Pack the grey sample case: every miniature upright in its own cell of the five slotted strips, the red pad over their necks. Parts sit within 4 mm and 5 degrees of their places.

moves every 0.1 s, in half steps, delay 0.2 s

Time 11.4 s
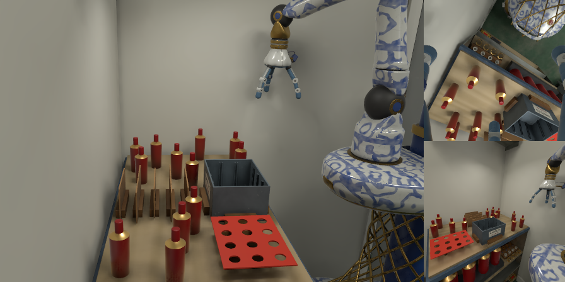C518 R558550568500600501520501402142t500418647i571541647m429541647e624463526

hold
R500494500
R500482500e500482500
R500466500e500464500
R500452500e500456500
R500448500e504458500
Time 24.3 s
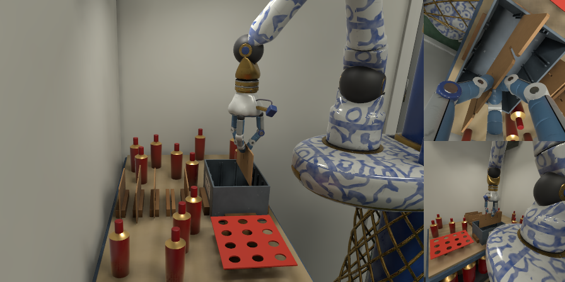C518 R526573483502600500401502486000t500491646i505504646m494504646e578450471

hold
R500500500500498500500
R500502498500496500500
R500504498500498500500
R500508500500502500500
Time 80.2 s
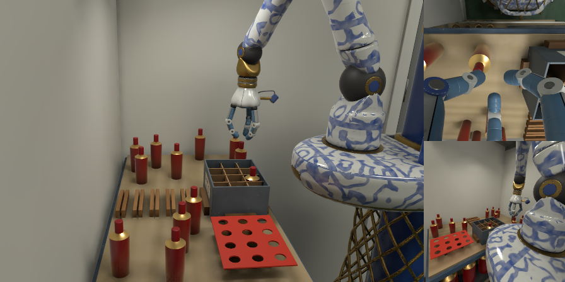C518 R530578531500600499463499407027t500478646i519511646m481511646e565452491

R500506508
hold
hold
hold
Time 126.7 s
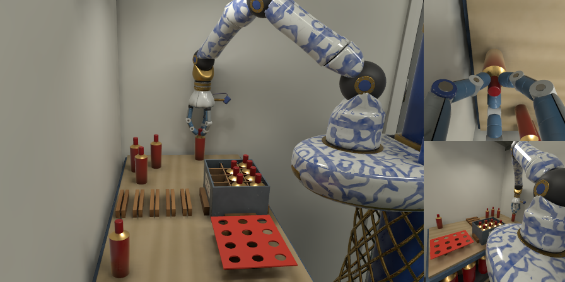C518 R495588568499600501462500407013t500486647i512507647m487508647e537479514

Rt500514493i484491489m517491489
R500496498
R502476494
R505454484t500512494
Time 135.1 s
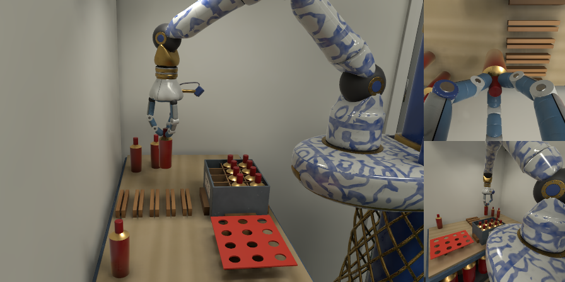C518 R474568497499600500463500407010t500488646i512507646m488506646e543470477

R587466445
R589478443
R589490443
R583496445
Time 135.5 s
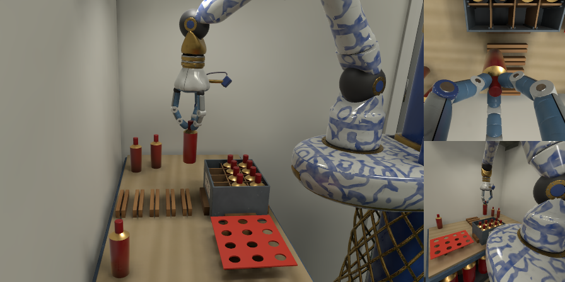C518 R493560485499600500463500407010t500488646i512507646m488506646e561457475

R564502458
R545506474
R523508485
R510506493
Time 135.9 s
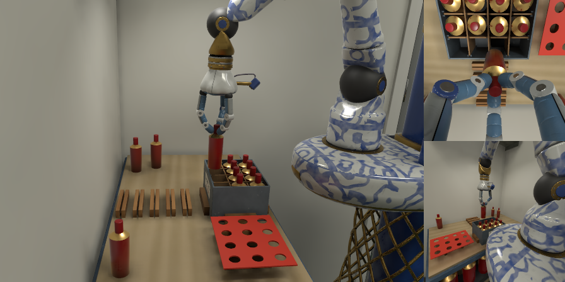C518 R508559475499600500463500407010t500488646i512507646m488506646e575450476

R502504498
hold
hold
hold
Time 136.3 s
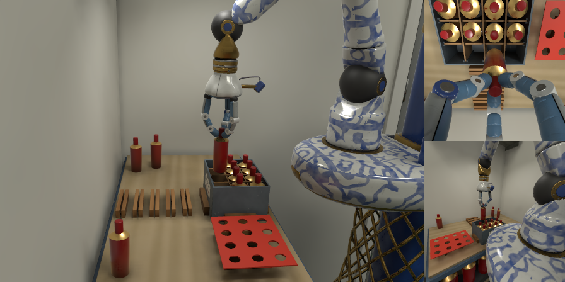C518 R510561474500600500463500407010t500488646i512507646m488506646e576449477

R500522500
R500548500e473514475
R500576500
R500590500500500502500
R500586502i486490490
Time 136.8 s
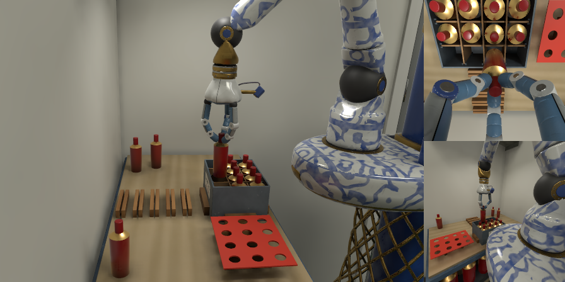C518 R510566474500600500463500407010t500488646i512507646m488506646e573451474

R498570502
R500550500
R502530500
R502512500
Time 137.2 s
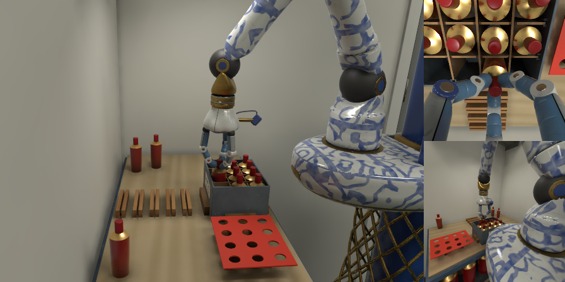C518 R510584474500600500463500407010t500488646i512507646m488506646e562458469

R500502500
hold
hold
Rt500506497i492495496m508496496
Rt500501500i499500500m501500500
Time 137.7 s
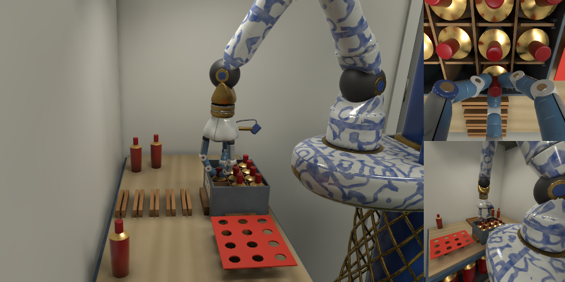C518 R510588474499600500463500407011t500487646i513507646m488506646e559459468

R500498500t500499500i501500500m499500500
Rt500498500i501501500m499501500
Rt500498499i501501499m498501499
R500498500t500497499i502501499m498501499
R500492500t500493500i506503500m494503500
R498484502
R496462506i504502501
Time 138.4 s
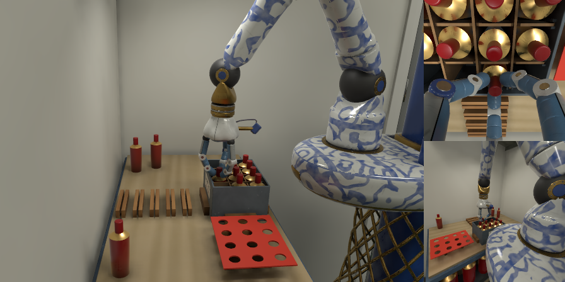C518 R510587474499600500463500407016t500484646i515508646m486508646e559459469

R489446515i501501500
R468458542
R448484571500500500500m500501500e471512520
R437498588e451524521
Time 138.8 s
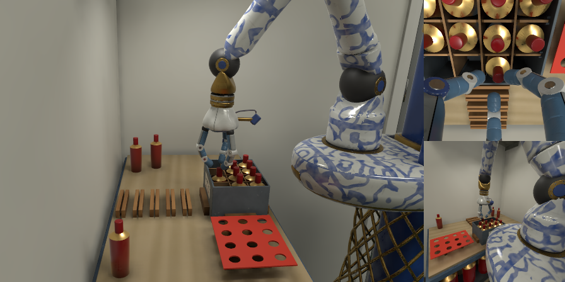C518 R509580475499600500463499407027t500478646i519511646m481510647e564456471

R437500588
R437498588
R437500588
R437500588
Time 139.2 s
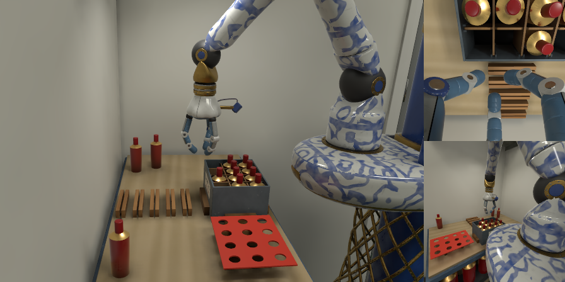C518 R497578492499600500463499407028t500478646i519511646m481511647e555460476

R437500588
R437500588
R437500586e450548541
R435500586500500500500e452554543
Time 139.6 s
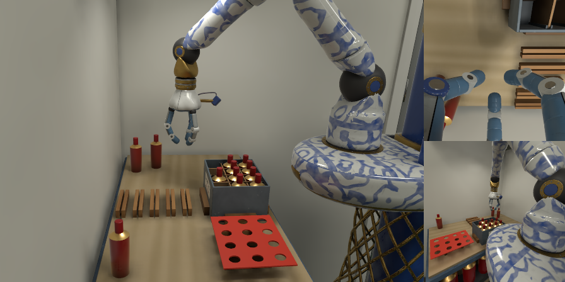C518 R483578511500600500463500407028t500478646i519511646m481511647e544467484

R435500586e453560551
R439500585e459562554
R442500579
R455502561
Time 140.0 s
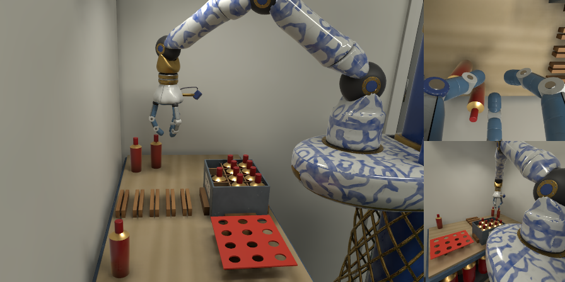C518 R469578529501600499463500407028t500478646i519511646m481511647e533479494

R470504542
R483504521
R492506508
hold
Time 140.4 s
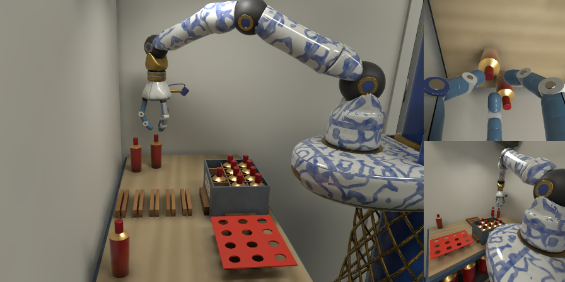C518 R459578542501600499462500407028t500478646i519511646m481511647e527491504

hold
hold
hold
R500526500t500502500i499499501m502498500
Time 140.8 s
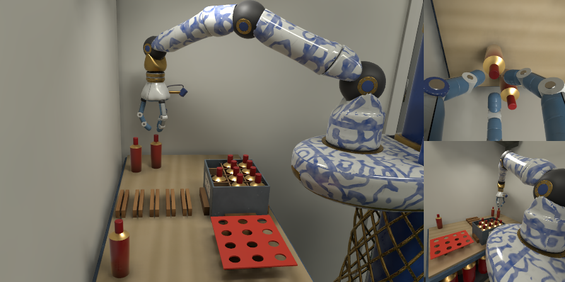C518 R458579544500600499462499407028t500478646i519511646m481511647e526493505

R502550500t500505500i497498501m504497500
R502548500m504497500
R502528500t500505500i495497500m505498500
R500512500t500505500i495497500m505498500
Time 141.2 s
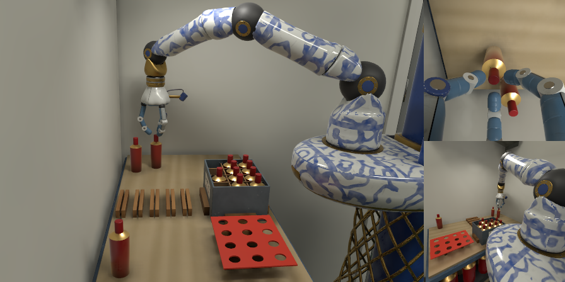C518 R458584543500600499462499407025t500480646i519511647m482510647e525495506

Rt500505500i495497500m505498500
Rt500505500i495497500m505497500
Rt500501500i498499499m501499499
Rt500505497i492496495m507495495
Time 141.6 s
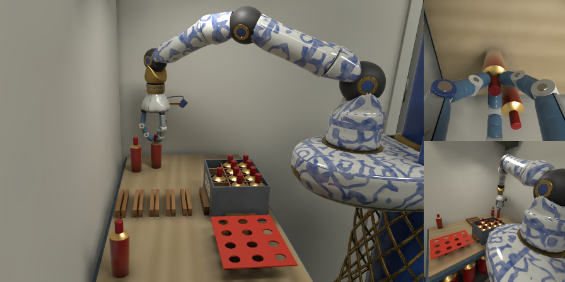C518 R458588543500600500462500407014t500486647i513508647m487508647e525496506

Rt500510494i487492491m513492491
R502496498t500514492i483490489m518489489
R504476496t500509496i489494494m512493494
R511456489
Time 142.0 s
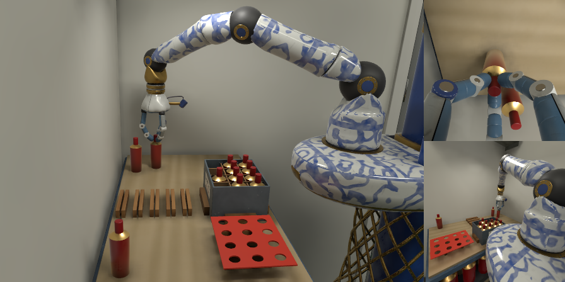C518 R458589543500600500462499407010t500487646i512506646m488507646e525496506

R532446470
R553444449t500510495i488494494m513492493
R565444436t500511494i487493492m514491491
R567446434t500512493i485492491m516490490e555420443
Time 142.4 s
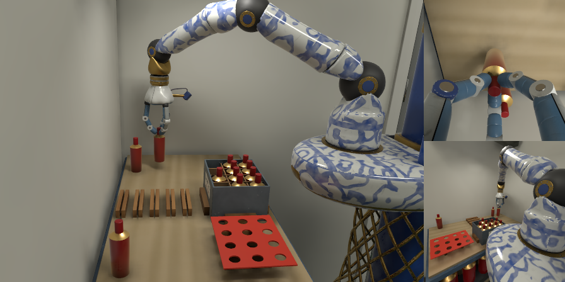C518 R463580539499600500462499407011t500487646i512507646m488507647e528488503

R567446434i484491491
R569448434t500512494
R570450432
R570454432
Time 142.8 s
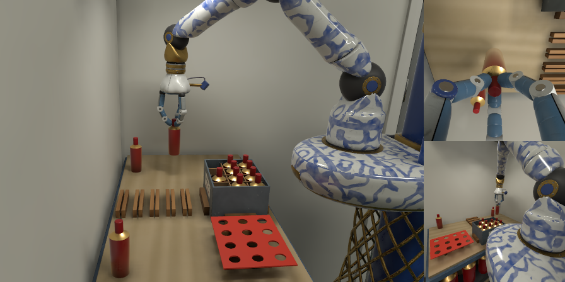C518 R477568525499600500463499407010t500487646i512506646m489507646e540470491

R572466428
R574478428
R574490428
R570498432
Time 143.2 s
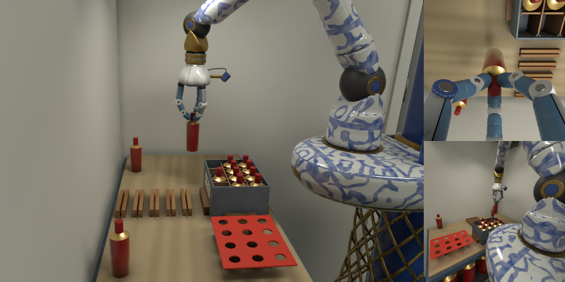C518 R492560511499600500463500407010t500487646i511506646m488507646e557457485

R553502447
R536506464
R519508481
R508506492
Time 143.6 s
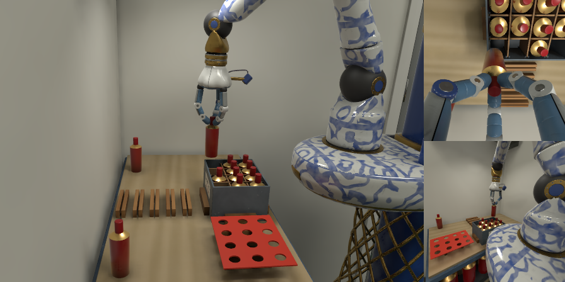C518 R505560498499600500463500407010t500487646i511506646m488507646e571450483

hold
hold
hold
R500522502
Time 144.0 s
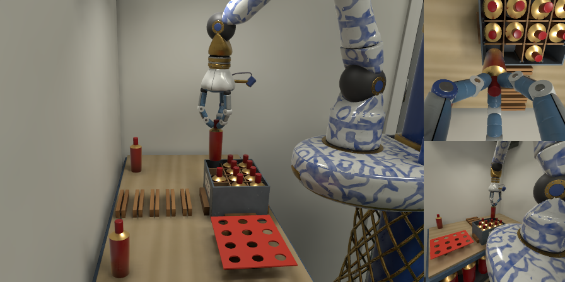C518 R507561496500600500463500407010t500487646i511506646m488507646e572450483

R500548502500500504500
R500574502e457522482
R500588502
R500586500
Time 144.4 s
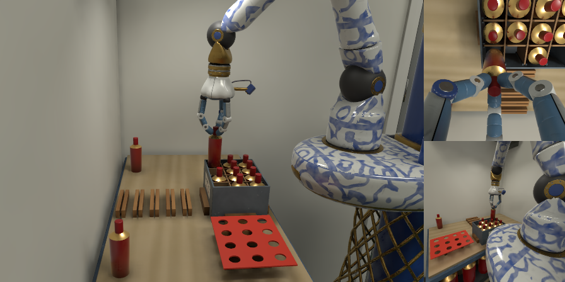C518 R507568497498600500463499407010t500487646i511506646m488507646e569451482

R500570500
R502546500
R502528500
R500514500
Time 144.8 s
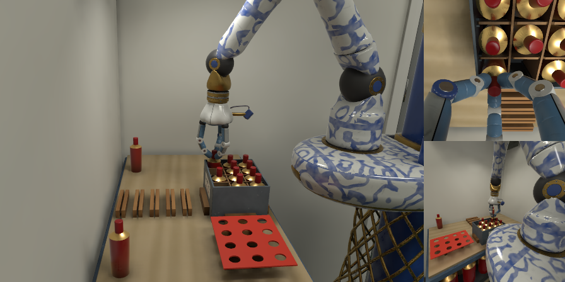C518 R507585497498600500462499407010t500487646i511506646m488507646e557458479

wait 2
Rt500510496i489494494m513492493
R500498500t500503499i496498498m504497498
Rt500499500i501500500m499500500
Ri501501500m499501500
Rt500498500i501501500m499501500
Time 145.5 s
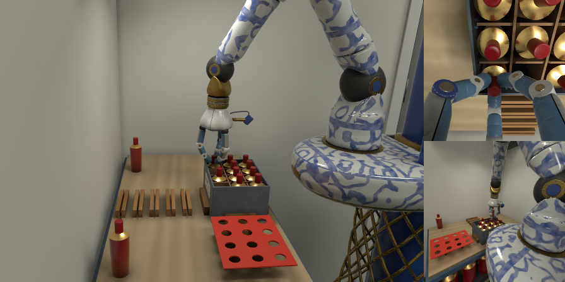C518 R507587497498600500463499407011t500486647i512507647m488507647e554459480

R500498500t500498499i502501499m498501499
R500492500t500494499i505503499m495503499
R500484502t500494500i505503500m495503500
R496462504
R484446509500502500500
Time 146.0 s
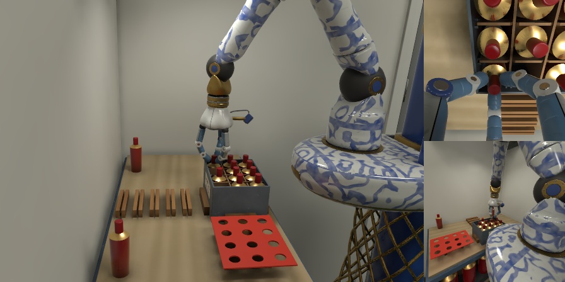C518 R507586497498600500463499407020t500481646i516509646m484509646e555459480

R453460527502508500500i501501500
R424484544502512500500
R409498553500514500500
R407500555500514502500e437546511
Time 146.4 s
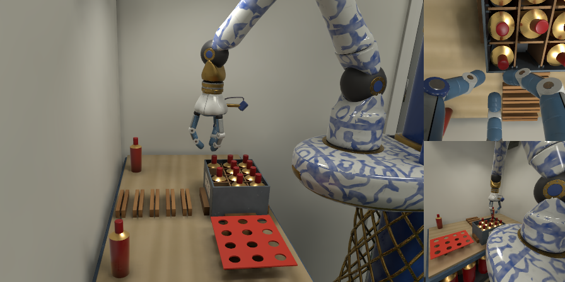C518 R500578501498600501459500409027t500478647i519510646m482511647e558457480

R409500555500514504500e439550513
R409500553500514504500
R409500553500516504500
R407500555500516504500
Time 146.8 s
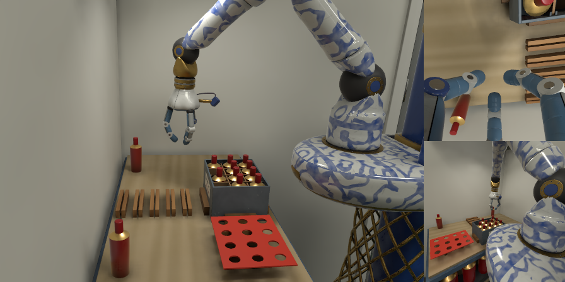C518 R481578512498600501450499413027t500478647i519511646m482511647e544467483

R407502555500514504500
R407502553500514504500
R411500551500514504500
R416500549500512504500
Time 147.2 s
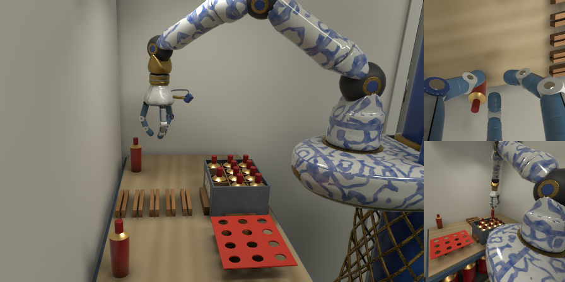C518 R461578523497600501441499420027t500478647i519511646m482511647e532480490

R436502538500510504500
R457506524500508504500
R477506511
R490506507
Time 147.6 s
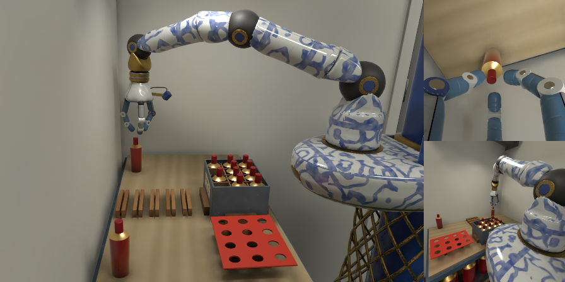C518 R446578532496600501434498425027t500478647i519511646m481511647e523499500

R496504502
hold
hold
hold
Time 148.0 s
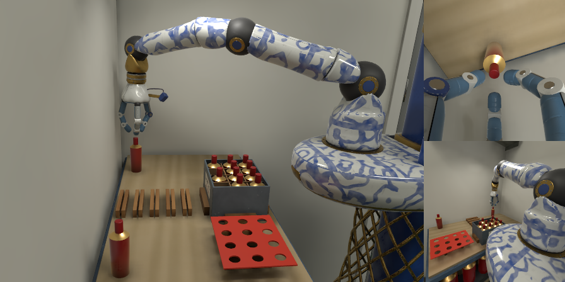C518 R443579533495600501433498426027t500478647i519511646m481511647e521503503

R500526500t500503500i498499500m503498500
R500550500t500505500i496498500m505497500
R500548500t500505500
R500528500t500505500i496498500m505497500
R502512500t500505500i496498500m505497500
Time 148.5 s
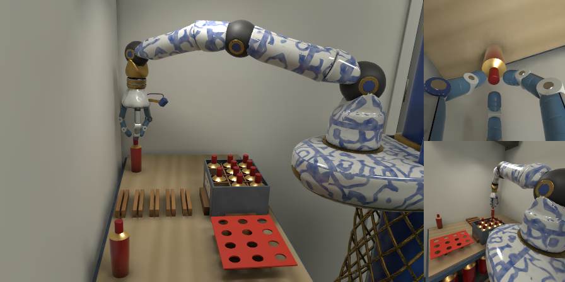C518 R443585533495600501433498426023t500481647i517510646m483510647e521506503

R500504500t500505500i496498500m505497500
Rt500501500i496497500m501499499
Rt500503498i496498498m505497497
Rt500508495i491494494m511493493
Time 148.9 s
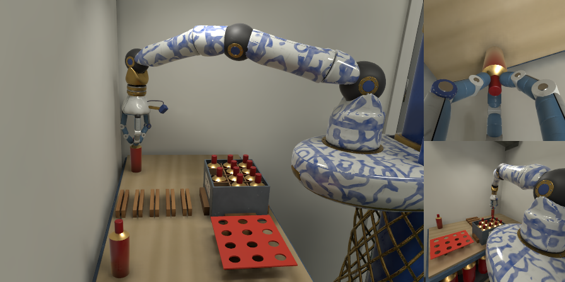C518 R443588533495600501433497426013t500486647i514508647m488507648e520507503

Rt500512494i487492492m516491491
R502496500t500509496i489494494m512493493
R506476496
R515454487500498500500
R540442470500494500500e523418453
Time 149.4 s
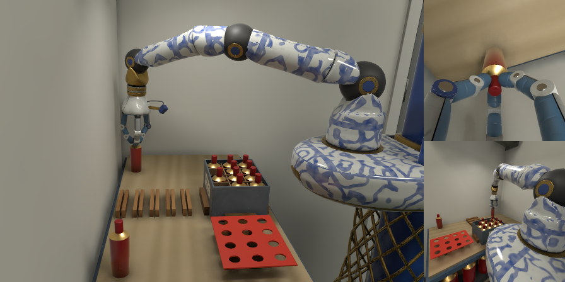C518 R444588533495600501433497426010t500487646i513507646m489506646e520507503

R566442452500490500500t500509495m512493493
R581442442500488498500t500511494i487493492m514492492
R585446439500486496500t500512494i485492491m515491491
R583446439500488496500t500512494i485491491m516491490
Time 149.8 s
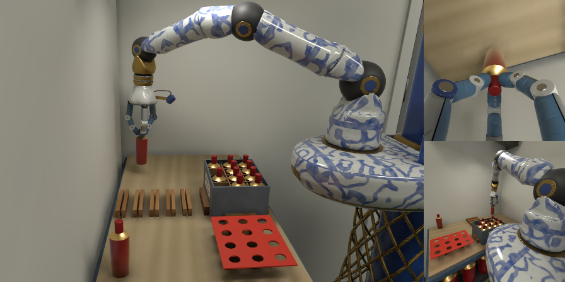C518 R451578527494600501436497423010t500487646i512507646m489506646e526491494

R583446439500488498500
R583446439500488498500
R583448439500488496500
R585454437500486496500
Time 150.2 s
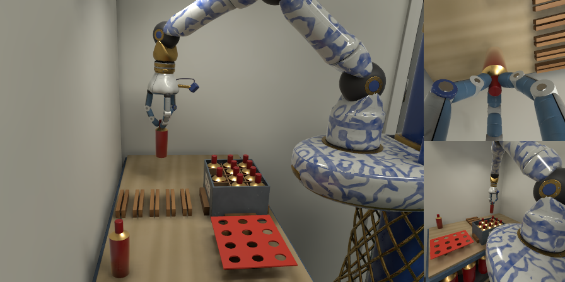C518 R469567514494600501444497417010t500487646i512507646m489506646e541470485

R585460435500486496500
R589468435500486496500
R589478435500486496500
R587492435500486496500
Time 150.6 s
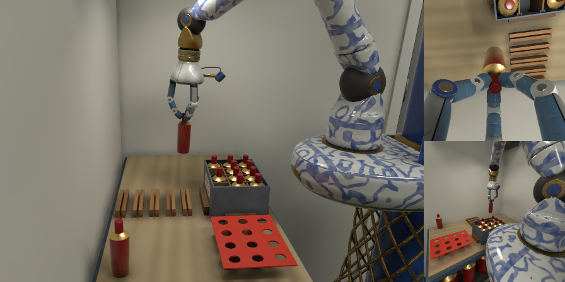C518 R487557501494600500452497412010t500487646i512507646m489505646e560456481

R579506442500488496500
R554524461
R525534481500496498500
R508528492i484491490m516493491
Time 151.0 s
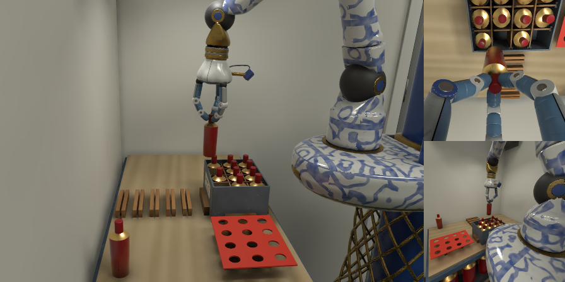C518 R505555488495600500461498408010t500487646i512507646m489505646e577448482

R502516498
hold
hold
hold
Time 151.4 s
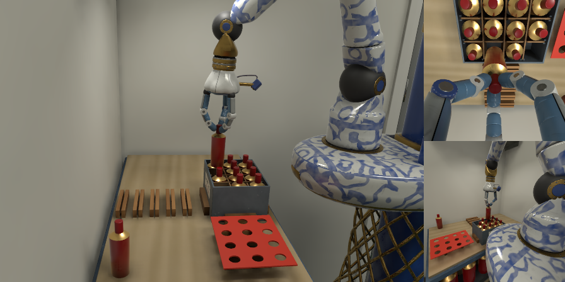C518 R509561485496600500463498407010t500487646i512507646m489505646e576449481

R498520502e483508485
R496544502500500498500e467516478
R494570500m517494491
R498586500
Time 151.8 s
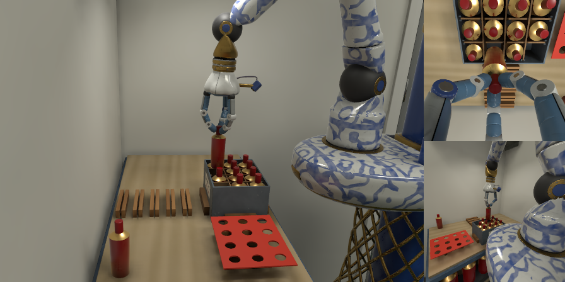C518 R509563485496600500463498407010t500487646i512507646m489505646e575449480

R500582502
R500566502
R500546502
R502528500
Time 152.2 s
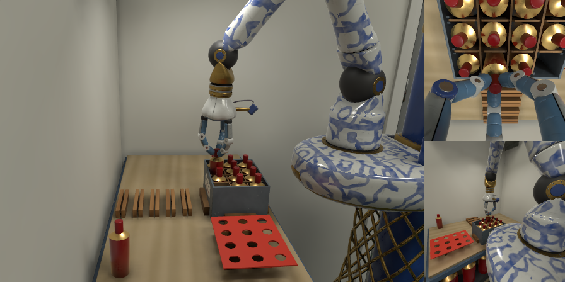C518 R508579485498600500463499407010t500487646i513507646m489506646e563455476

R500512500
R500502500
hold
hold
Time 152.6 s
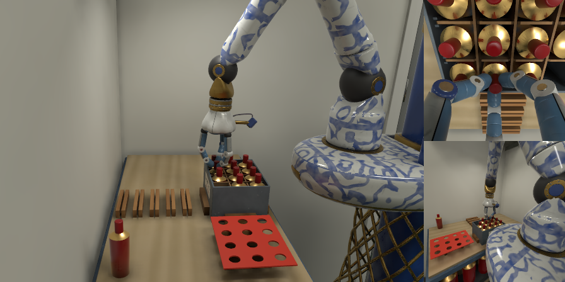C518 R508587486498600500463499407010t500487646i513507646m489506646e558458475

Rt500506498i492495496m509497496
R500498500t500499500i499500500m501500500
Ri501500500m499500500
R500498500t500498500i501501500m499501500
Rt500498499i501501499m498501499
R500498500t500498499i502501499m498502499
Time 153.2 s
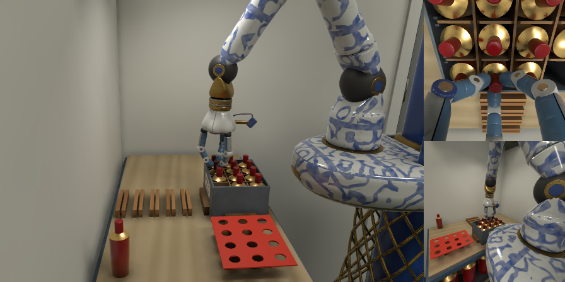C518 R508586485497600500463499407013t500486646i514508647m488506647e558458475

R500492500t500494500i505503500m494504500
R500484498
R493466488i503502501
R485452473
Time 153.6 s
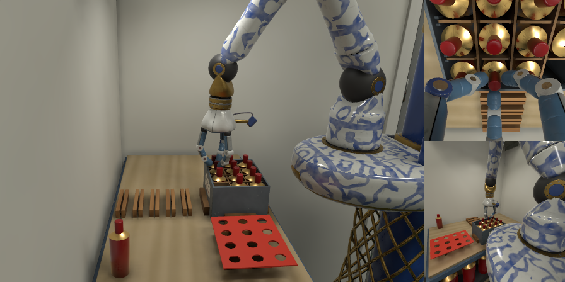C518 R508585485497600500463499407022t500481646i517510646m484509646e558458475

R469466444t500499500m499501500
R451488416498500502500e490518456
R443500403
R445500401
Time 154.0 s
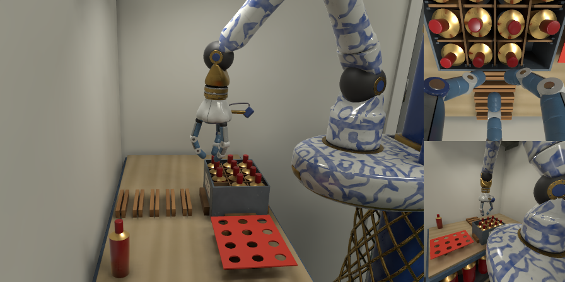C518 R503578477497600499463498407027t500479646i519511647m482511647e562456473

R445500403
R443500401498500502500
R443500403
R445500403
